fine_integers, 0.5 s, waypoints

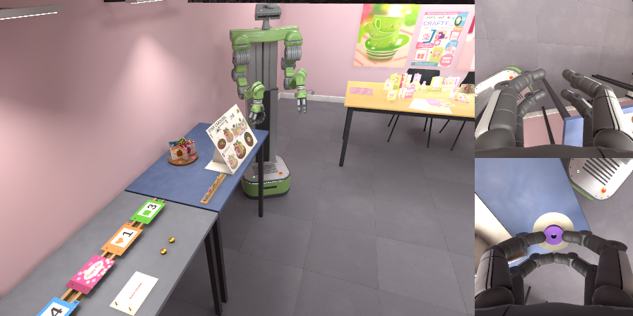R 419 -149 87, 2 -3 -100, -52 85 -4, 20, tips 18 -18 131, 18 19 131, -18 5 130, -18 -6 130. L 407 189 138, 33 2 -94, 84 -46 28, 24, tips 19 20 147, 18 -20 146, -18 -20 146, -18 20 146. Base. Camera 2244 -531 952, -84 10 -53, 15 99 -4
41891,-14910,8662,-8500,30123,-599,2045,1805,-1783,13074,1842,1862,13072,-1842,534,13008,-1842,-617,12990,40657,18855,13766,25176,15422,4409,2389,1851,1984,14651,1842,-2004,14615,-1842,-2001,14633,-1842,1963,14622,0,0,0

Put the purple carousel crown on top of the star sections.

41920,-15140,8624,-8500,30123,-578,583,1816,-1021,12687,1842,643,12481,-1842,-452,12402,-1842,295,12376,40682,18617,13808,25196,15427,4430,2439,1850,2006,14658,1842,-2033,14624,-1842,-2031,14642,-1842,1995,14631,2748,-8670,1986
